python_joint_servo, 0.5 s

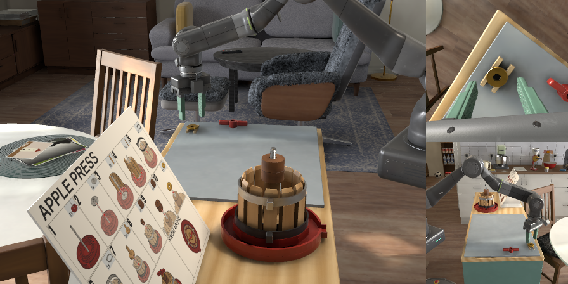R joints -25 64 45 0 70 48, 711 237 59, 0 0 -100, -38 -93 0, 56. Torso joints 506. Base. Camera -258 1418 561, 56 -74 -36, -80 -60 -1
arm.servo_j([-0.444, 1.122, 0.794, -0.002, 1.226, 0.831])
arm.gripper.move(0.056)
torso.move(0.506)
base.move(0.000, 0.000, 0.000)

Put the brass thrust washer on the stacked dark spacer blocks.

arm.servo_j([-0.444, 1.160, 0.808, -0.002, 1.175, 0.830])
arm.gripper.move(0.048)
